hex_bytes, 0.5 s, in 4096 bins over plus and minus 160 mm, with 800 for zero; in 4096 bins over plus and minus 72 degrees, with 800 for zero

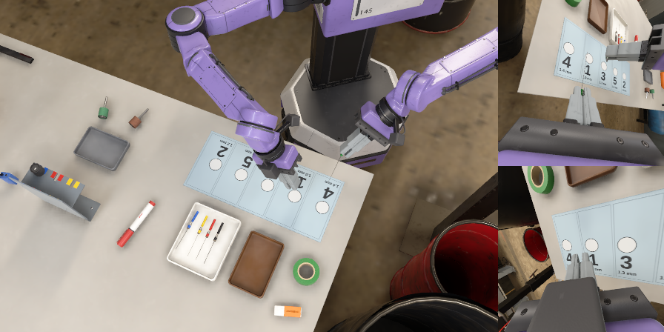R 24 1077 391, 36 89 -29, -82 45 35, 6. L 158 1065 468, -64 69 -34, -76 -52 39, 4. Camera 1152, -7 92 38, 100 7 0

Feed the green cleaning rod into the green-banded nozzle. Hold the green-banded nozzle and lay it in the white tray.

7FF5D88DA897816826FFF8198017FC7E88127D6FFF
